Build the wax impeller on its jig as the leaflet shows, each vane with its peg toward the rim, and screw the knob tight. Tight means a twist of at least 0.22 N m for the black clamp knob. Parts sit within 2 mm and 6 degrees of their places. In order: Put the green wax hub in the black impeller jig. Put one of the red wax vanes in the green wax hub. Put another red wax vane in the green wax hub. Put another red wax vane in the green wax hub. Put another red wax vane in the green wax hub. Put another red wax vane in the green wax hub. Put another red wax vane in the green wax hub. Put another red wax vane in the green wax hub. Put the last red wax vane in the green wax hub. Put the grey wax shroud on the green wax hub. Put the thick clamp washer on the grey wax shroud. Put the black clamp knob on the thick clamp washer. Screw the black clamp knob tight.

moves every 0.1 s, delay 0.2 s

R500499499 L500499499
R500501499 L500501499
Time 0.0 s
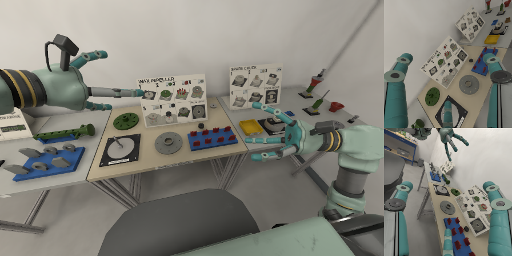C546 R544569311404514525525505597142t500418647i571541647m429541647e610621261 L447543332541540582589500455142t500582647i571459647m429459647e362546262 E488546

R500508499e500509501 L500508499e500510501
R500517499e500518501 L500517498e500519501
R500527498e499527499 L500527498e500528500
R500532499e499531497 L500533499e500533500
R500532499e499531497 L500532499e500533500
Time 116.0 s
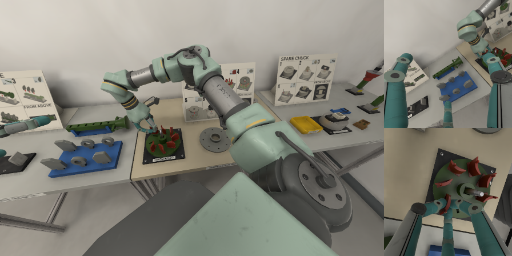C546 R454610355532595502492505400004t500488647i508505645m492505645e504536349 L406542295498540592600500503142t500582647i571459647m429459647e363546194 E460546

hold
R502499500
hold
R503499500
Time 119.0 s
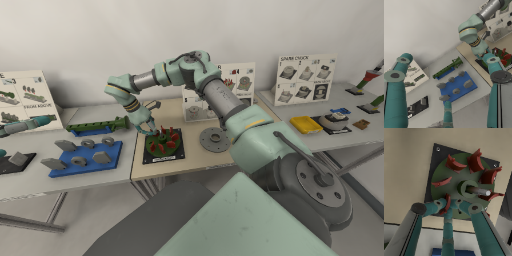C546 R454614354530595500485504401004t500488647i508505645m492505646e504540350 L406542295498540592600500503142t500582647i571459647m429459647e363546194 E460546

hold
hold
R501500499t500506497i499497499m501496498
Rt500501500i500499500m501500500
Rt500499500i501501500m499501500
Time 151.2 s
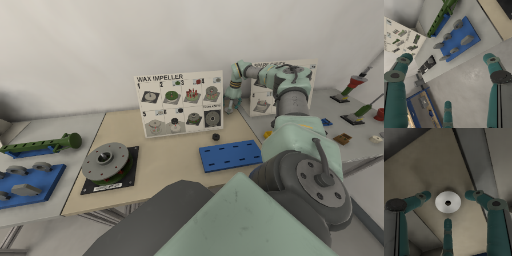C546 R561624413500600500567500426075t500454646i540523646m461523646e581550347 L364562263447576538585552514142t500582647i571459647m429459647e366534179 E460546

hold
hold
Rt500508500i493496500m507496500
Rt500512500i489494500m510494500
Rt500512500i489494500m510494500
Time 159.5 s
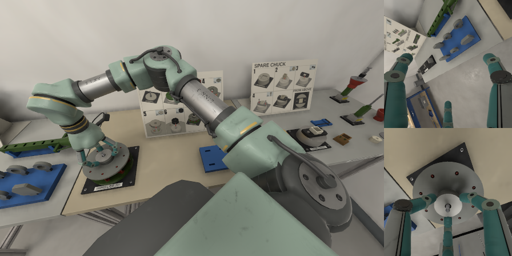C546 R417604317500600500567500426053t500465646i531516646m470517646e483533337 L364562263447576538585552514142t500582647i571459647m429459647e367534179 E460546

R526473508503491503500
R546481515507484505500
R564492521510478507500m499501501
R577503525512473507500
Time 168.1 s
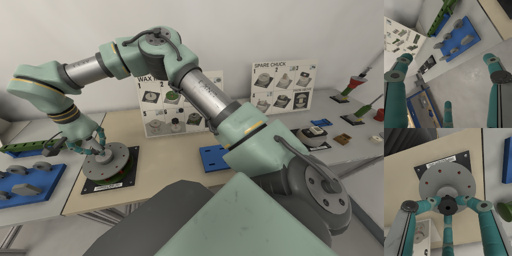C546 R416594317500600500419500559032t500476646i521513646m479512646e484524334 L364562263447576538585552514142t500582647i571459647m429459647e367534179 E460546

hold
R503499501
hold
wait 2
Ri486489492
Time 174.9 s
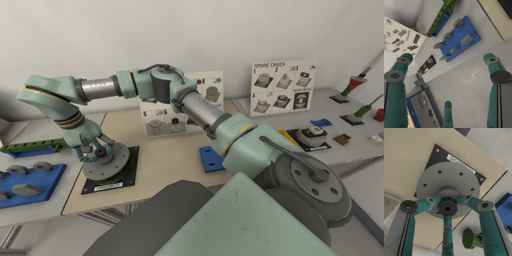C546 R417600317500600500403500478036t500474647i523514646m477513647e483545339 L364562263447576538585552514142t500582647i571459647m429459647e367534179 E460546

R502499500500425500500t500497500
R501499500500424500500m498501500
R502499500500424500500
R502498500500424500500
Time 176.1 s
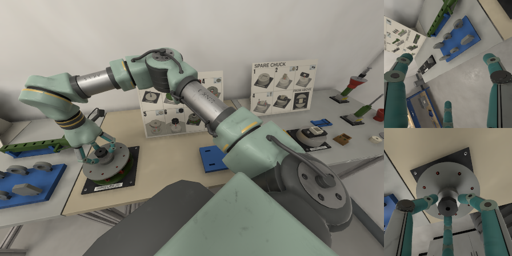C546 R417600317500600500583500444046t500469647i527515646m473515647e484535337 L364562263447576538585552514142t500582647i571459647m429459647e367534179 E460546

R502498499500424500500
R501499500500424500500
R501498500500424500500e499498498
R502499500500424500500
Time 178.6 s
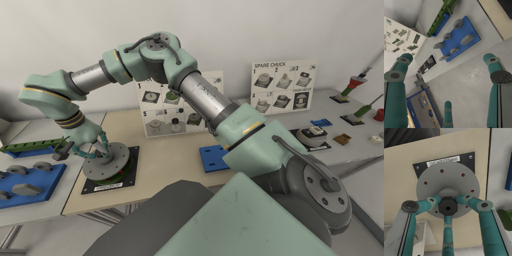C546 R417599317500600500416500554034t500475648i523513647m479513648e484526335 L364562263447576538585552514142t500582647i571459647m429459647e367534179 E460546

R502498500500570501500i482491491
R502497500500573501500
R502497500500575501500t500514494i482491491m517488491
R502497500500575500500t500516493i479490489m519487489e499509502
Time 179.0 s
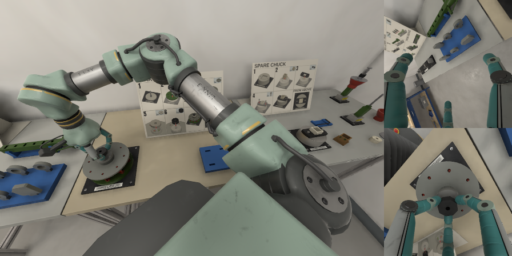C546 R417600317500600500451500587032t500476646i522512646m480513646e484527335 L364562263448576538585551514142t500582647i571459647m429459647e367534179 E460546

R502497499500575500500t500518492i476488488m522485487
R502497499500575500500t500519491i475488487m523485486
R502497499500575501500t500517492i478489488m520486488
R502497499500576501500t500515493i481490490m518487490
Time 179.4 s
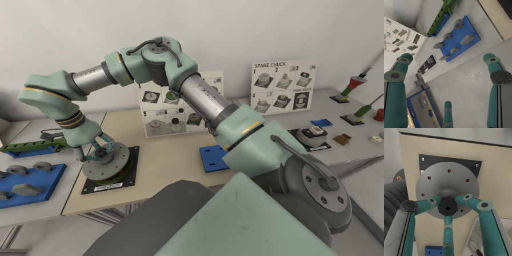C546 R417600317500600500526500597032t500476646i522512646m480512646e484529336 L364562263447576538585552514142t500582647i571459647m429459647e367534179 E460546

R501497499500576501500t500517492i478489488m520486488
R501497499500576500500t500519491i476488487m523485486
R501497499500575500500
R501497499500575500500m523484486
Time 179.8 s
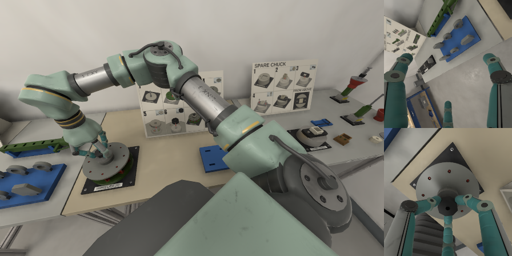C546 R417600317500600500591500541032t500476646i522512646m480512646e484531336 L364562263448576538585552514142t500582647i571459647m429459647e367534179 E460546

R501497500500575500500i476487486
R501497500500575500500
R501497500500575501500
R501497500500575501500
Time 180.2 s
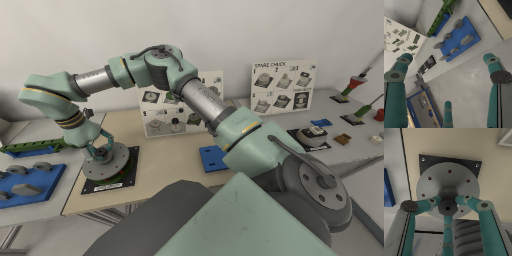C546 R417600317500600500594500465032t500476646i521512646m480512646e484533337 L364562263447576538585552514142t500582647i571459647m429459647e367534179 E460546

R501497500500576501500e498513502
R501497500500576500500
R501497500500576500500
R501497500500575500500
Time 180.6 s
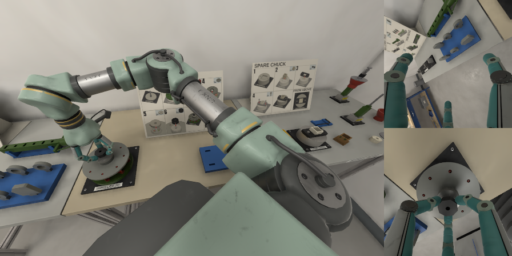C546 R417600317500600500542500409032t500476646i521512646m480512646e484536338 L364562263447576538585552514142t500582647i571459647m429459647e367534179 E460546

R501497500500575500500
R501497500500575501500
R501497500500575501500
R501497500500574501500
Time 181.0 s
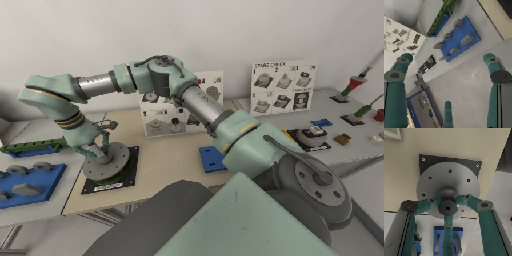C546 R417600317500600500465500406032t500476646i522512646m480512646e484539338 L364562263447576538585552514142t500582647i571459647m429459647e367534179 E460546

R502497500500569500500
R502497500500560500500
R502497500500542500500i475488486m522483486
Rt500514494i482492491m515487491
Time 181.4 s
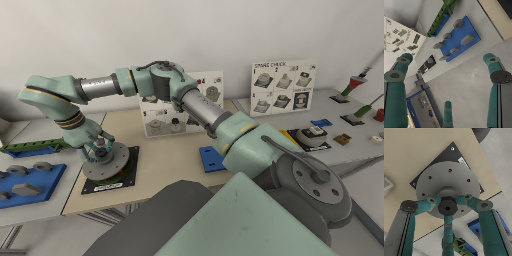C546 R417600317500600500410500457032t500476646i522512646m480512646e483543339 L364562263447576538585552514142t500582647i571459647m429459647e367534179 E460546

Rt500513495i483492492m514487492
hold
hold
R502497500500501500500t500516493i481490490m518486490
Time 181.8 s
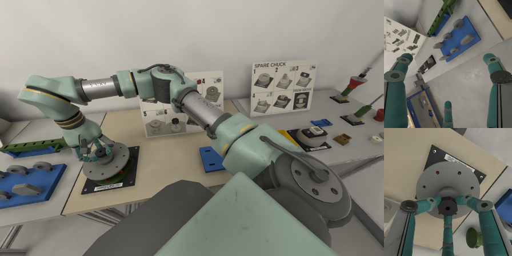C546 R417600317500600500400500492032t500476646i521512646m479512646e483545339 L364562263448576538585551514142t500582647i571459647m429459647e367534179 E460546

Rt500518492i478489488m520485488
Rt500520490i476488486m523484485
Rt500515493i481490490m518487490
R502497500500497501500t500505498i494496497m506495497
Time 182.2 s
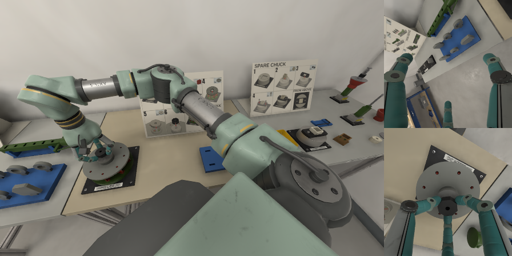C546 R417600317500600500400500493032t500476646i521512646m479512646e483545339 L364562263447576538585552514142t500582647i571459647m429459647e367534179 E460546

R502497500500492501500t500499500i501500500m499500500
R502497500500479500500t500498500i502501500m498501500
R502497500500464500500t500497500i503501500m497501500
R501498500500448500500t500497500i502501500m498502500
R501499500500436500500m498501500
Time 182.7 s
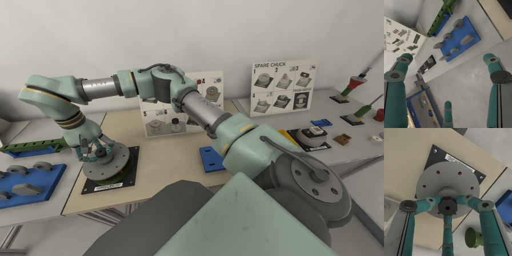C546 R417600317500600500401500486036t500474646i523513646m477512646e484545339 L364562263447576538585552514142t500582647i571459647m429459647e367534179 E460546

R501500500500429500500t500498500m498502500
R502499500500426500500i501501500
R502499499500425500500t500498500e497493497
R502499499501424500500i502501500m499501500
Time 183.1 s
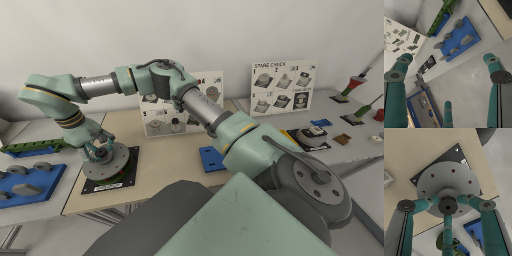C546 R417599317500600500426500433041t500471646i525514646m475514646e484541339 L364562263447576538585552514142t500582647i571459647m429459647e367534179 E460546

R502499499501424500500
R501499500500423500500
R501499500500423500500
R501498500500423500500
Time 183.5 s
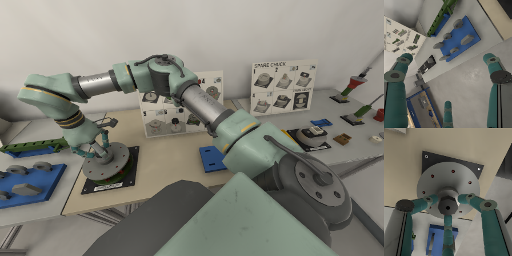C546 R417600317500600500495500400045t500469646i527515646m474515646e484538338 L364562263447576538585552514142t500582647i571459647m429459647e367534179 E460546

R502498500500424500500
R502499500500424500500
R502499500500424500500
R502499499500424500500
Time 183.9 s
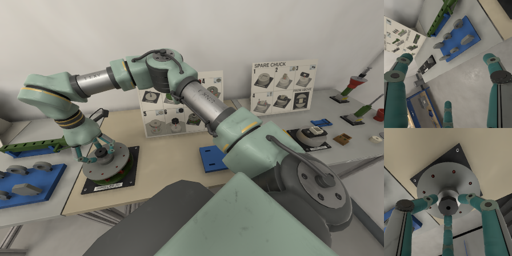C546 R417600317500600500561500420046t500469646i527515646m473516646e484535337 L364562263447576538585552514142t500582647i571459647m429459647e367534179 E460546

R501498499500423500500
R502498500500423500500
R502498500500423500500
R502499500500424500500
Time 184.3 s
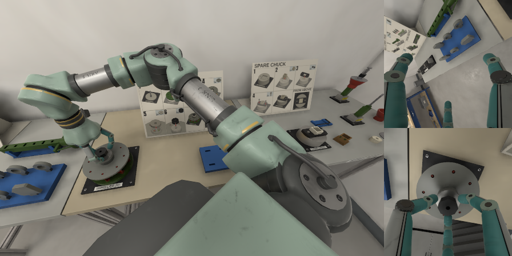C546 R417600317500600500600500497046t500469646i527515646m473516646e484532337 L364562263447576538585552514142t500582647i571459647m429459647e367534179 E460546

R502499500500424500500
R501499500500424501500
R501499500500423500500
R502499500500423500500
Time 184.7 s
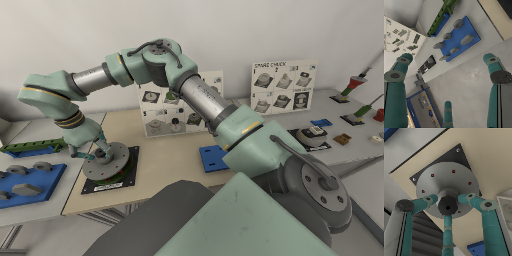C546 R417599317500600500572500570046t500469646i527515646m473516646e484529336 L364562263447576538585552514142t500582647i571459647m429459647e367534179 E460546

R502498500500423500500
R502498500500424500500
R502499500500424500500
R501499499500425500500
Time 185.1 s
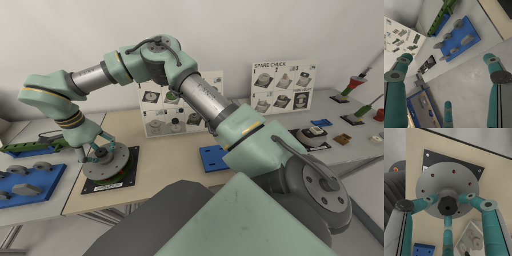C546 R417600317500600500500500600046t500469646i527515646m473516646e484528335 L364562263447576538585552514142t500582647i571459647m429459647e367534179 E460546

R501499499500430500500
R501499499500439500500
R502499500500458500500
R502499500500476500500
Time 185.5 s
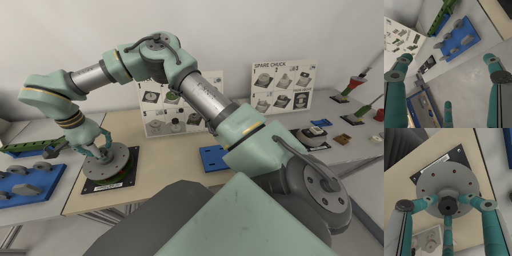C546 R417599317500600500429500571046t500469646i527515646m473516646e483526334 L364562263447576538585552514142t500582647i571459647m429459647e367534179 E460546

hold
hold
hold
hold
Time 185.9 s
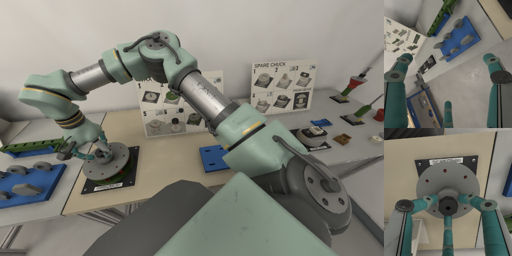C546 R417600317500600500409500541046t500469646i527515646m473516646e483526334 L364562263447576538585552514142t500582647i571459647m429459647e367534179 E460546

R501498500500504500500t500503500i497499500m503498500
R501498500500509500500t500511500i491495500m510494500
R501498500500522500500
R501498500500536501500t500505500m503498500
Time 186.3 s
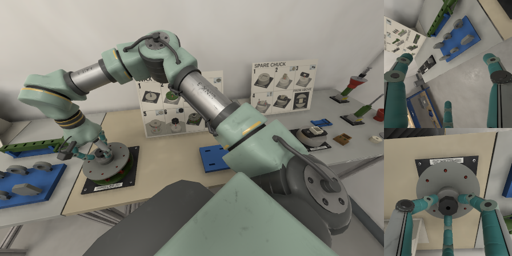C546 R417600317500600500409500541042t500471646i526515646m475515646e483526334 L364562263447576538585552514142t500582647i571459647m429459647e367534179 E460546

R501499500500552501500t500506496i492496496m508495495e499507502
R501499500500564501500t500514492i483491490m517489489
R501499500500571500500
R501498500500575500500t500514494i484492492m516490491
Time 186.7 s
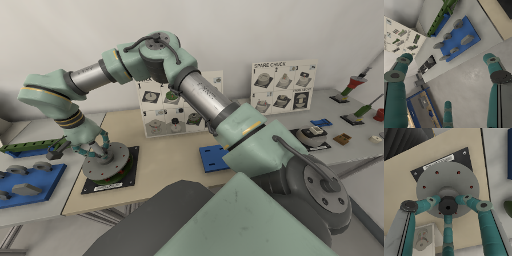C546 R416599317500600500425500566034t500474647i522512647m479513647e483526335 L364562263447576538585552514142t500582647i571459647m429459647e367534179 E460546

R501498500500576500500t500515494i483492492m517490491
R501498500500576501500t500517493i481490490m520488489
R501498500500576501500t500519492i479488488m522487487
R501498500500577501500t500520491i477488487m524486486
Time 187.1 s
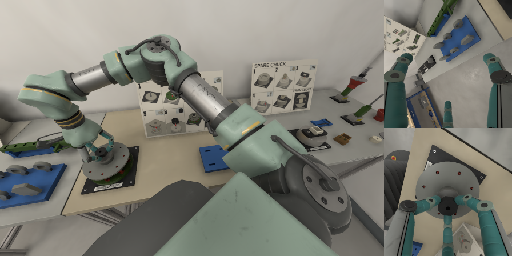C546 R417600317500600500490500600032t500475646i521512645m479512646e483528335 L364562263448576538585552514142t500582647i571459647m429459647e367534179 E460546

R501498500500577500500m523486486
R501497500500577500500t500519491e499509502
R501497500500576500500
R502497500500576501500
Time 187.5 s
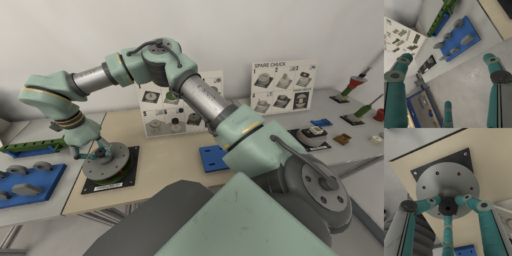C546 R417600317500600500572500570032t500476646i521512645m480512646e484529336 L364562263447576538585552514142t500582647i571459647m429459647e367534179 E460546

R502498500500576501500
R502498500500577501500
R502497500500577500500
R501497500500577500500
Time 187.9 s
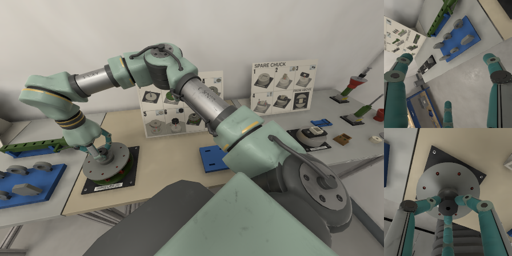C546 R417600317500600500600500498032t500476645i521512645m480512646e484532337 L364562263447576538585552514142t500582647i571459647m429459647e367534179 E460546

R501497500500576500500
R501498500500576500500
R502497500500576501500m523484486
R502497500500577501500
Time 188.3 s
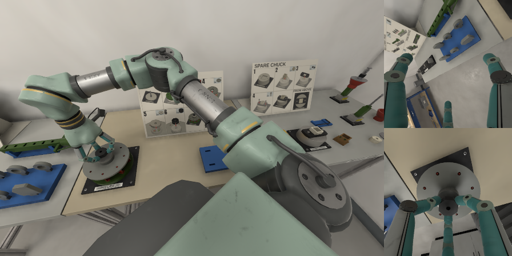C546 R417600317500600500575500434032t500476645i521512645m480512646e484534337 L364562263448576538585551514142t500582647i571459647m429459647e367534179 E460546

R502497500500577501500
R501498500500577500500e498515501
R501497500500576500500
R501497500500576500500
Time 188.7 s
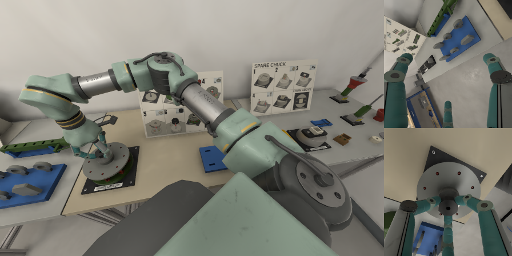C546 R417600317500600500495500400032t500476645i521512645m480512646e484537338 L364562263447576538585552514142t500582647i571459647m429459647e367534179 E460546

R501497500500576501500
R501497500500575501500
R501497500500570501500
R501497500500561501500
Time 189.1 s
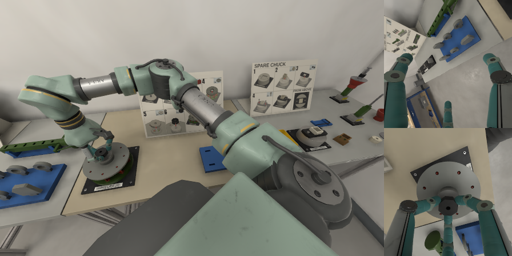C546 R417600317500600500425500433032t500476645i521511645m480512646e483541339 L364562263447576538585552514142t500582647i571459647m429459647e367534179 E460546

R501497500500543501500
Rm522484486
hold
hold
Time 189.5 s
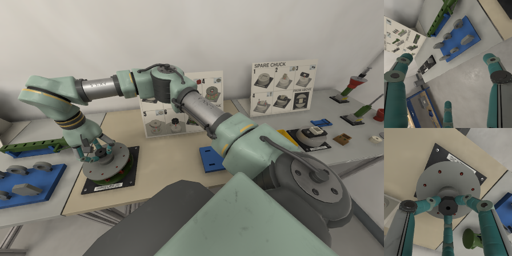C546 R417600317500600500401500488032t500475645i521511645m480512646e483545339 L364562263447576538585552514142t500582647i571459647m429459647e367534179 E460546

R501497500500501500500
hold
hold
R501497500500496500500t500515494i481492491m517488491
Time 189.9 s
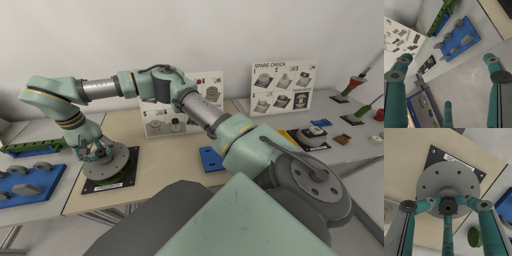C546 R417600317500600500400500493032t500475646i521511645m480511646e483545339 L364562263447576538585552514142t500582647i571459647m429459647e367534179 E460546

R501497500500491500500t500505498i493497497m506496497
R501497500500478500500t500499500i501500500m499500500
R501498500500464500500t500498500i502501500m499501500
R501498500500448500500t500497500i503501500m498502500
R502499499500436500500
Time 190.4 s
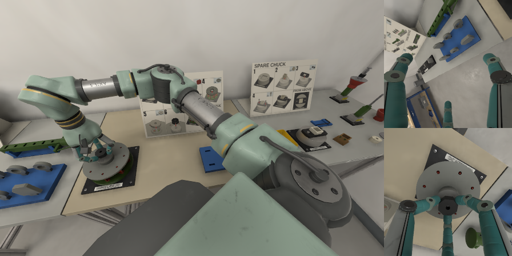C546 R417600317500600500401500487034t500474646i522512646m478511646e483545339 L364562263447576538585552514142t500582647i571459647m429459647e367534179 E460546

R502499499500429500500t500499500
R502499499500425500500t500501500
R502499500500424500500
R502499500500424500500t500499500i501501500m498501500
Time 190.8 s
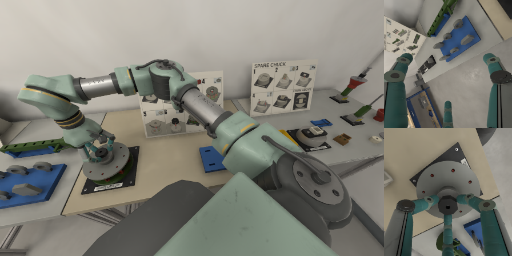C546 R416600317500600500419500441040t500471646i525513646m477513646e483541339 L364562263447576538585552514142t500582647i571459647m429459647e367534179 E460546

R502499500501424500500m497502500
R502499500501423500500
R502498500501423500500i501501501
R502498499500423500500t500499501i501501501
